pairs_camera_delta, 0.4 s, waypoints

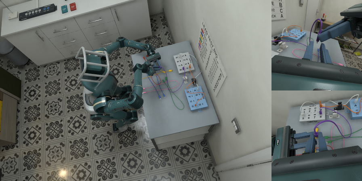R 180 -177 1712, 78 -8 62, 39 84 -39, 11. L 186 -185 1747, 39 85 -35, -91 41 -3, 20. Base. Camera 1699, -16 -38 -91

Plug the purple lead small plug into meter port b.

R: position x=+0 y=+0 z=+0 grip=-11 | L: position x=-18 y=-45 z=+18 | base forward=+0 left=+0 turn_left=+0.0
